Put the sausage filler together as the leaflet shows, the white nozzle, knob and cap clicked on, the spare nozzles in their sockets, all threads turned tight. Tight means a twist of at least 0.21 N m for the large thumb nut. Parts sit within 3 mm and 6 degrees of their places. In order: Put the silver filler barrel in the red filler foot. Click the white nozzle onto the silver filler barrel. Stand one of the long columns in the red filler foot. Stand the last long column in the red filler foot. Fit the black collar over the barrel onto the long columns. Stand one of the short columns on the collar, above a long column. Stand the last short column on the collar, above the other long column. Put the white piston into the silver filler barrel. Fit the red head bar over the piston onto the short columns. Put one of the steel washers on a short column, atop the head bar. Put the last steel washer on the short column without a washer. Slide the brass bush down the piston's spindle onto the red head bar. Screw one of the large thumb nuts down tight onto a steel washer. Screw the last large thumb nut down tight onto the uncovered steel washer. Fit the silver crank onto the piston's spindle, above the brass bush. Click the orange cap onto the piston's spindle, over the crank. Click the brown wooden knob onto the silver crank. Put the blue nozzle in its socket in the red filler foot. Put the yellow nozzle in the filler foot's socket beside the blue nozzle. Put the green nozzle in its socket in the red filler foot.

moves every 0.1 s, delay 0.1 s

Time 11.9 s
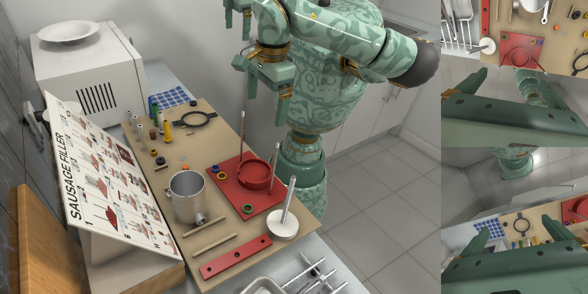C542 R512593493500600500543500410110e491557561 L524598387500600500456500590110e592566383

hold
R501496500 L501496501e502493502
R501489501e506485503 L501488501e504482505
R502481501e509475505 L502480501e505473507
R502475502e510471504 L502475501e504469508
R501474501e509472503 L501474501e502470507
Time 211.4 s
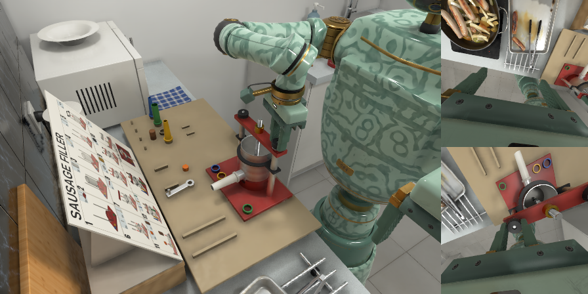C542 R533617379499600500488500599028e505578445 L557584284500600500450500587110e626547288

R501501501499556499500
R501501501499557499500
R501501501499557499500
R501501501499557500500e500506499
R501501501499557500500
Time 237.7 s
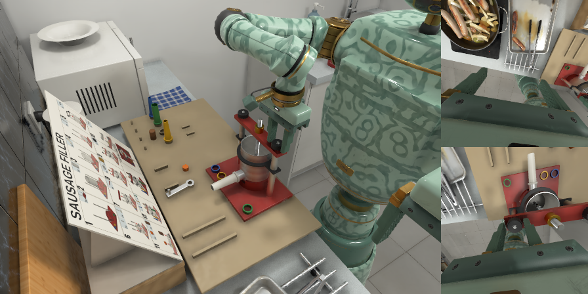C542 R533618379500600500432500573038e505569446 L557584284500600500450500587110e626547288

R500500501499477500500
hold
hold
hold
R501500501500510500500
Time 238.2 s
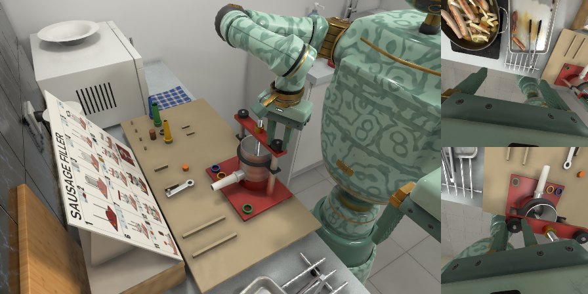C542 R533618379500600499418500558028e506568447 L557584284500600500450500587110e626547288

R501500501500523500500
R501500500500536500500
R501500500500545499500
R501500500500549499500e498514498
R501500500500550500500
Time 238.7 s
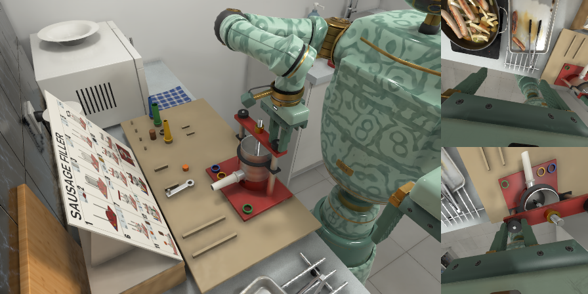C542 R533618379500600500472500596028e505572446 L557584284500600500450500587110e626547288

R501500500500550500500
R501500500500550500500
R501500500500544499500
R501500500500535499500
R501500500500521500500
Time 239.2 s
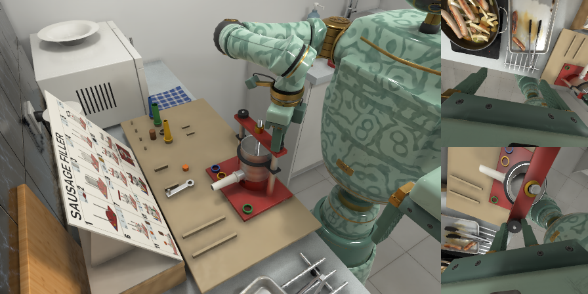C542 R533618379500600500552500586028e505578445 L557584284500600500450500587110e626547288

R501500500500508500500
hold
hold
R501500500500512500500
R501500500500523500500
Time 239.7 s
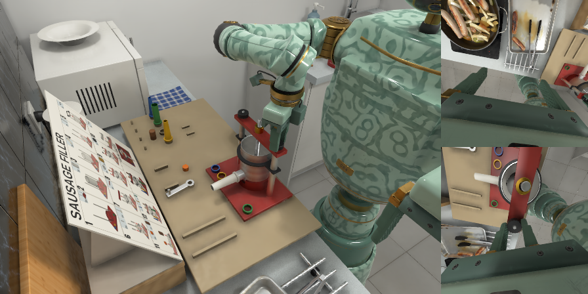C542 R533618379500600500563500578028e505578445 L557584284500600500450500587110e626547288

R501500500500527500500
R501500500500526500500
R501500500500517500500
R501500500500507500500
hold
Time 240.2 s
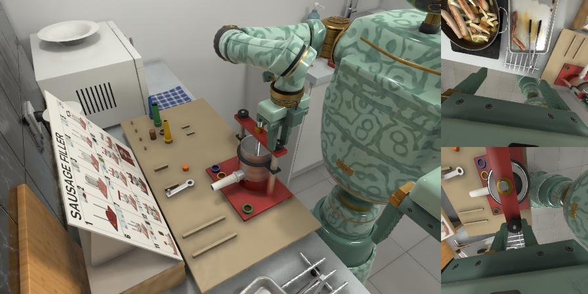C542 R533618379500600500585500553028e505581444 L557584284500600500450500587110e626547288

hold
R501500500500501500516
hold
hold
hold
hold
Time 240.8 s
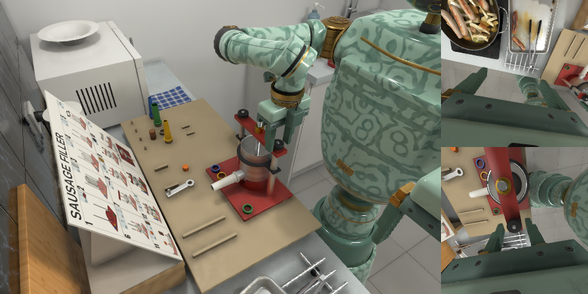C542 R534618379500600500585500552044e505581444 L557584284500600500450500587110e626547288

hold
R499488500499499500500
R497476501499497500500
R490469503499491501500
R482470505499484502500
R471479507499480502500e500482516
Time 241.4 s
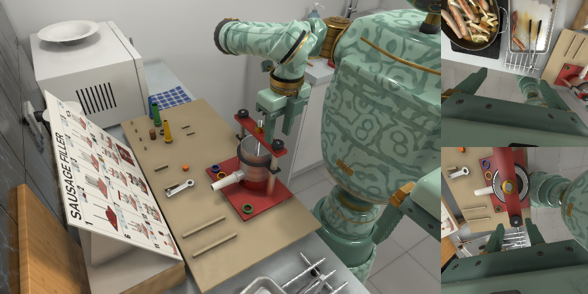C542 R531610379500600499582501557044e505575445 L557584284500600500450500587110e626547288

R462490509499478503500
R454500510499474504500
R450508511499470504497
R453522511500469505500
R459534509500469506500
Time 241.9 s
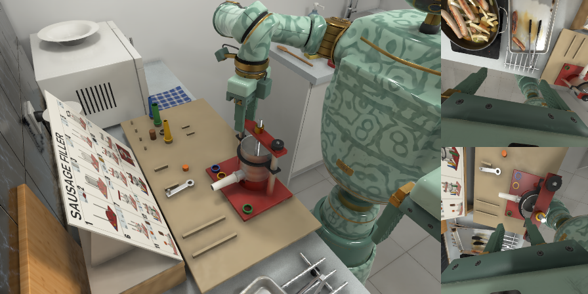C542 R507607384495600495543506590041e504570459 L557584284500600500450500587110e626547288

R466544507500469506500
R470550506500470506500
R472553506500470506500
R473553506500470506500
R473553506501470506500
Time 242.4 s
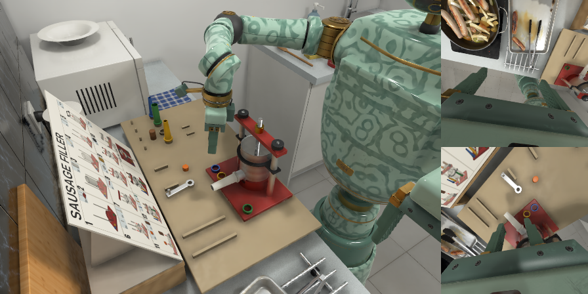C542 R490632387489599491487507599041e503582466 L557584284500600500450500587110e626547288

R473553506501471507500
R477547505501474506500
R481541504501478506500
R487530502501486504500
R493521500500493502500
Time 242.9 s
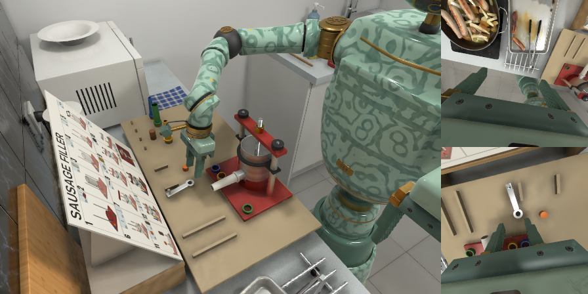C542 R477657390484598487443501582041e503592467 L557584284500600500450500587110e626547288

R498511499500497501500
R500505500
hold
hold
hold
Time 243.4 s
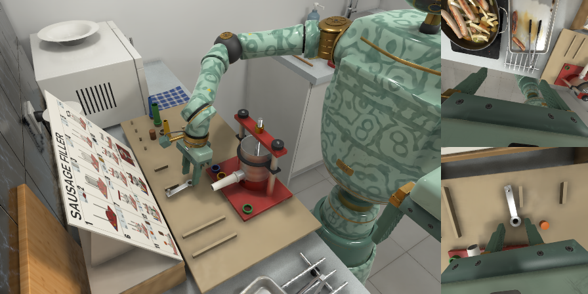C542 R476661390484598487440501580041e503594467 L557584284500600500450500587110e626547288

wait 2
R499507499
R498514498
R498516498
R498513498
R500507499
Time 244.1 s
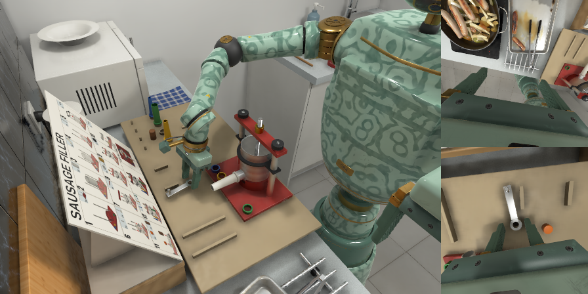C542 R475667389484598487440501580041e504597465 L557584284500600500450500587110e626547288

hold
hold
R500500500500500500460
hold
hold
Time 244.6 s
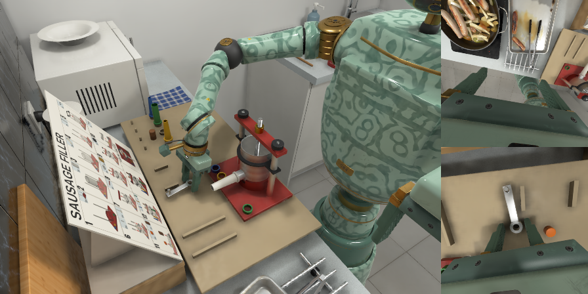C542 R475668389484598487440501580027e504598465 L557584284500600500450500587110e626547288

hold
R500498500
R500493500
R500487500
R501489501
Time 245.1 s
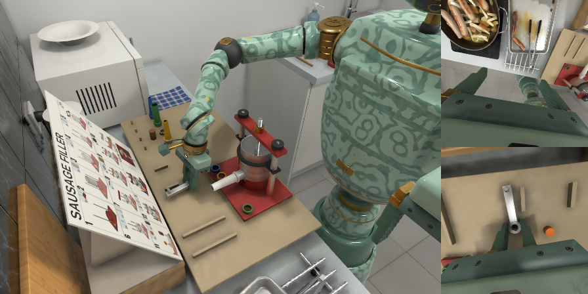C542 R474665389484598487440501580025e504596465 L557584284500600500450500587110e626547288

R501494501
R500497500
hold
hold
hold
R506490499500495500500
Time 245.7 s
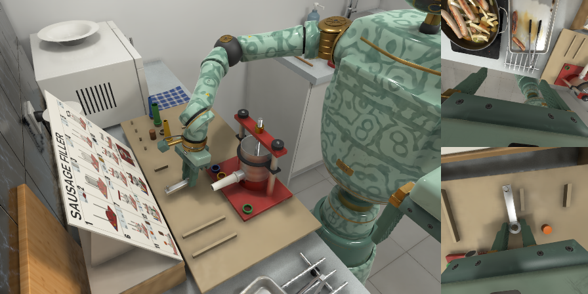C542 R474664389484598487440501580025e504596465 L557584284500600500450500587110e626547288

R513479497501488500500
R520465495502482499500
R525455493502477499500
R528450492502473499500
R529448492502472498500
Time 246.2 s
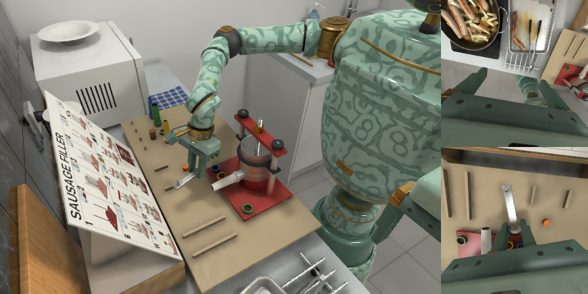C542 R482650387488598485422499563025e503588466 L557584284500600500450500587110e626547288

R530447491502471498500
R531447492501471498500
R535451494500471499500
R540454496500470499500
R545460499499471499500
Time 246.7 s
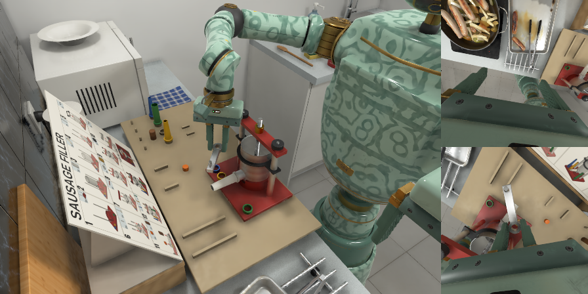C542 R501621383498599484400500509025e504569465 L557584284500600500450500587110e626547288

R548466503499471499500
R543473511498473499500
R534477518498476498500
R522483522498480498500
R513489522498485499500
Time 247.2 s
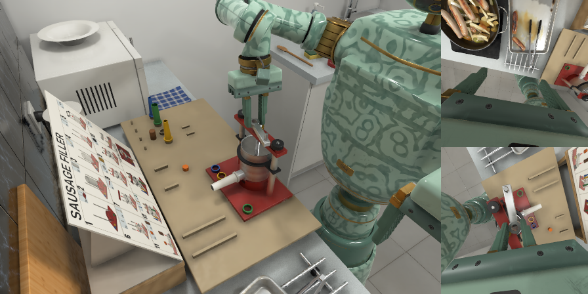C542 R522605388508598482408500461025e506563470 L557584284500600500450500587110e626547288

R507498516499490500500
R504506509500495500500
R501506503
R500503501
hold
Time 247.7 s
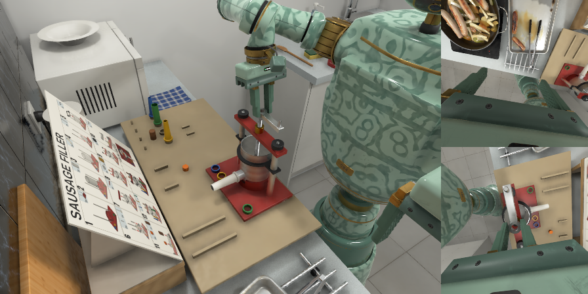C542 R524605394510598482414500450025e507564475 L557584284500600500450500587110e626547288

hold
hold
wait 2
R500500500500499500500
R500502501500497500500
R500504501
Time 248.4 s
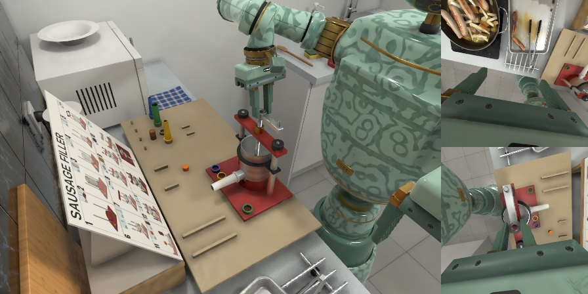C542 R524606394511598482415500448025e507564475 L557584284500600500450500587110e626547288

R500505500500498500500
R501505500
R501505500
R500505501
R500505501
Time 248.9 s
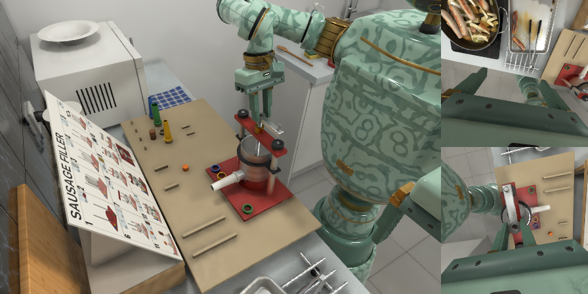C542 R524609394511598483415500447025e506566475 L557584284500600500450500587110e626547288

R501505500
R501505500
R500505500
R500505500
R501505500
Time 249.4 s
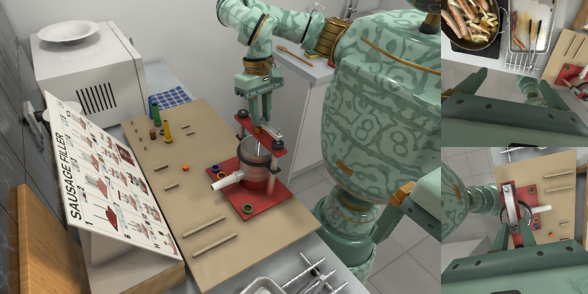C542 R524612394511598483415500447025e506567475 L557584284500600500450500587110e626547288

R501505500
R500503500
R500501501
hold
hold
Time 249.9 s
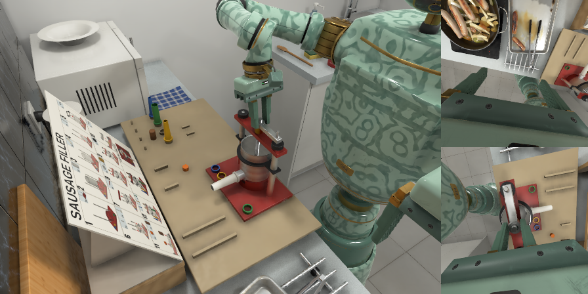C542 R524614394511598483415500447025e506568475 L557584284500600500450500587110e626547288

hold
R501500500500500500516
hold
hold
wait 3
R499488502
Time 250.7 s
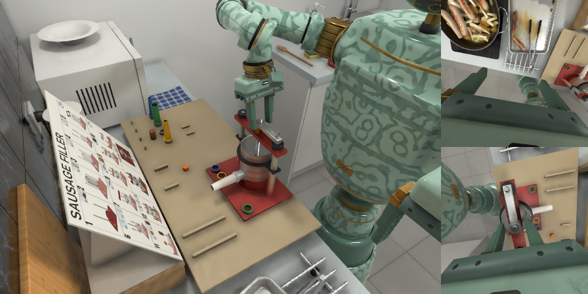C542 R524614394511598483415500447041e506569475 L557584284500600500450500587110e626547288

R498477504
R497474505
R495480505
R489493505501500500500
R482506505502501501500
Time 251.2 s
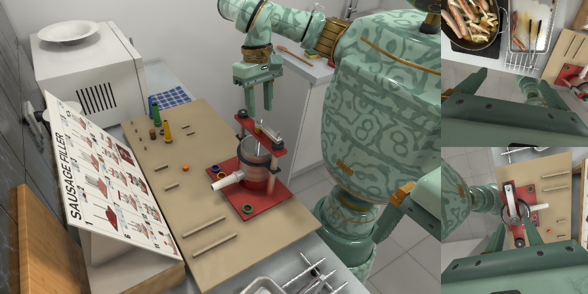C542 R522605395511598482415500447041e507564477 L557584284500600500450500587110e626547288

R469511506502501501500
R458510508503501501497
R451514510503501502500
R449521510504501503500
R454534509504501503500
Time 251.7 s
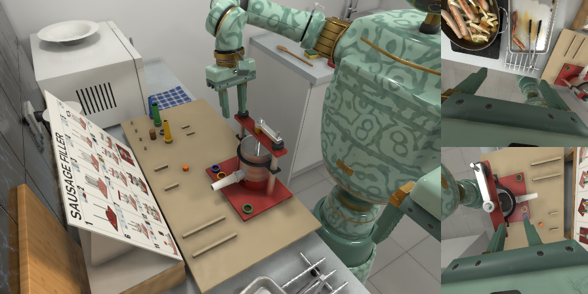C542 R501611400509599487415501448038e507566479 L557584284500600500450500587110e626547288

R461545507504501503500
R467553506504501504500
R469555506504501504497
R470556506504502503500
R471555506504502503500
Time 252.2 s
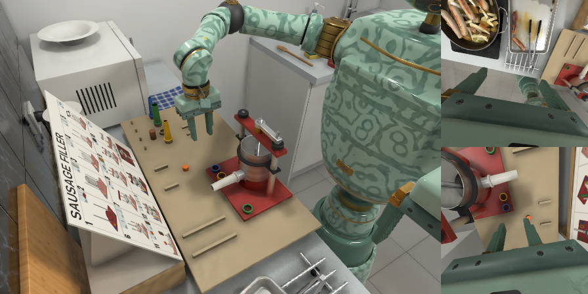C542 R481637403504600495414501450035e504578474 L557584284500600500450500587110e626547288

R474550505503501503500
R478543504502500503500
R486532503
R494522501501500502500
R498511500
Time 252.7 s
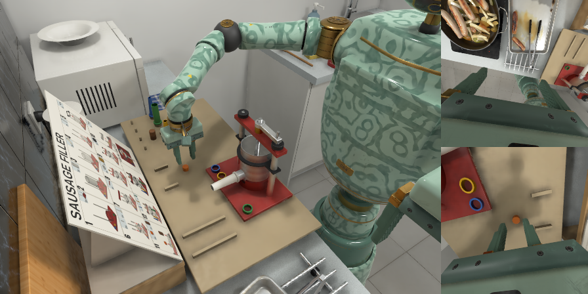C542 R470659405501600500413501451035e503587469 L556584284500600500450500587110e626547288

R500504500
hold
hold
hold
hold
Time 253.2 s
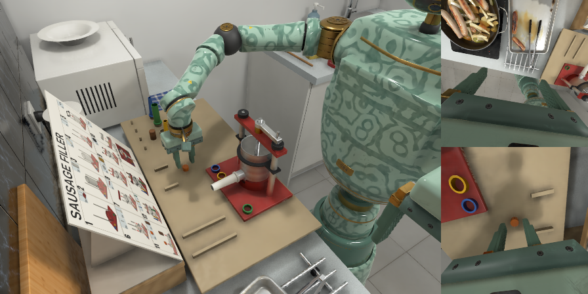C542 R470661405500600500413500451035e503588468 L557584284500600500450500587110e626547288

hold
R500507500
R500514501500501500500
R500516501
R500513500
R501508500
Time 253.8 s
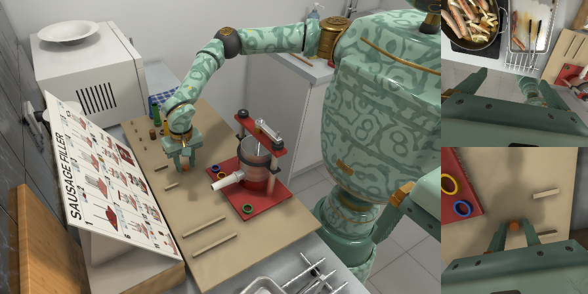C542 R470668405500600500412500452035e503591467 L557584284500600500450500587110e626547288

hold
hold
R500499500500500500465
hold
hold
hold
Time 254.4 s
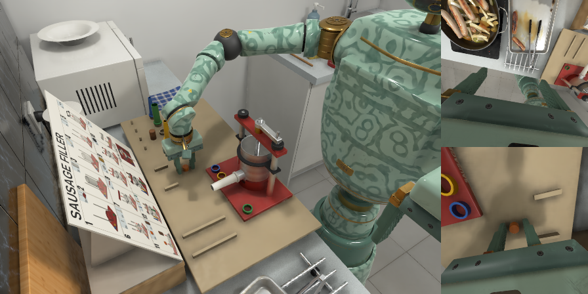C542 R470668405500600500412500452035e503591467 L557584284500600500450500587110e626547288

hold
hold
R501499500
R501493500
R500488501
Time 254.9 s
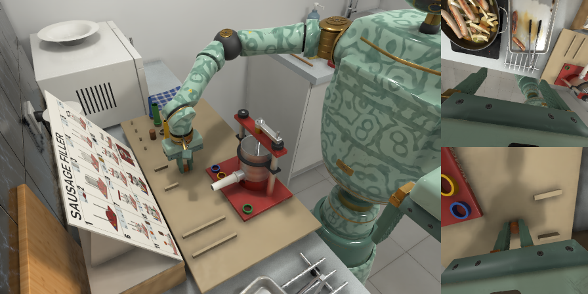C542 R470667405500600500412500452018e503591467 L557584284500600500450500587110e626547288

R500489501
R501494500
hold
hold
hold
R505489500
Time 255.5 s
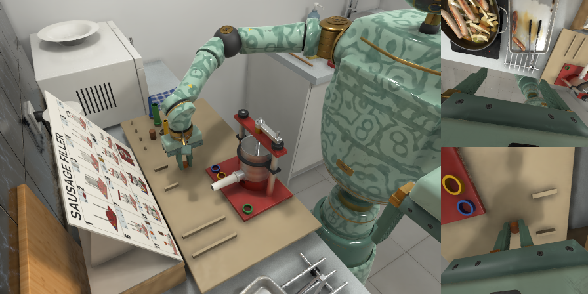C542 R470664405500600500412500452018e503589468 L557584284500600500450500587110e626547288

R511476498499502500500
R517461497500503500500
R523451496500504499500
R525445496500504499500
R526444496500505499500
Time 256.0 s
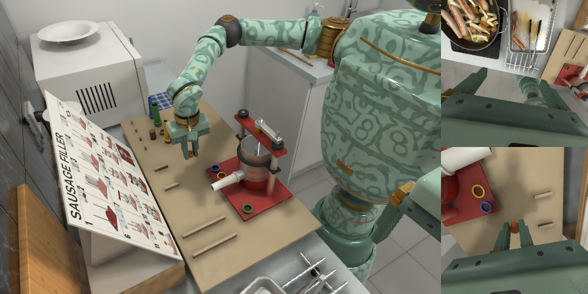C542 R478646404499600499410499456018e504579473 L557584284500600500450500587110e626547288

R527443495501505499500
R528443495501505499500
R531445494501505499500
R537450493500505499500
R546460492500505500500
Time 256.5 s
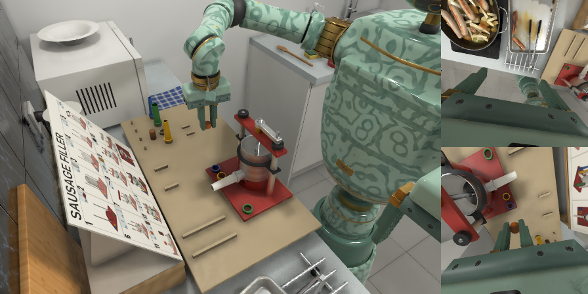C542 R491619401500600499407500463018e506566474 L557584284500600500450500587110e626547288

R553471490501505499500
R552484490501504499500
R546493491500504499500
R535498494
R524500496500502499500
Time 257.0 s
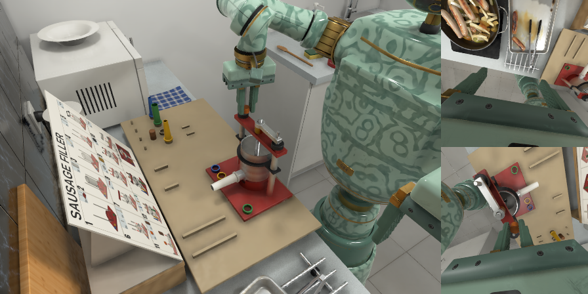C542 R516606397499600500404499472018e507559470 L557584284500600500450500587110e626547288

R512500498
R505500499
hold
hold
hold
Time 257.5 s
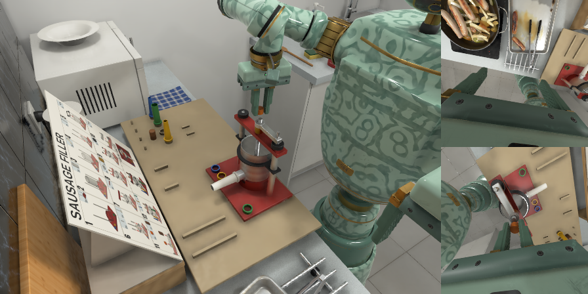C542 R523606396500600500404500473018e507559467 L557584284500600500450500587110e626547288

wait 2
R501500499
R501502497
R501503496
R502503496
R502504498499500500500
R501505499
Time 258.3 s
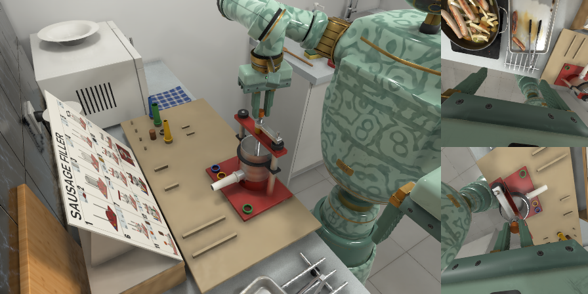C542 R524607394500600500404500473018e507560465 L557584284500600500450500587110e626547288

R500505500
R500505500
R501505500
R501505501
R500504501
